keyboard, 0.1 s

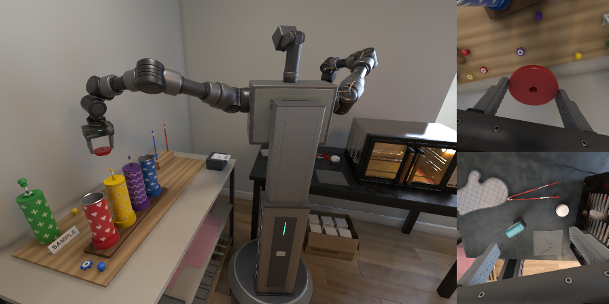R 672 347 1490, 0 100 0, 100 0 -2, 110. L -580 395 881, -18 97 16, -69 -1 -73, 74. Base. Camera 1532, 0 43 90, 100 0 0

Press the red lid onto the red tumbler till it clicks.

L> r10 x19
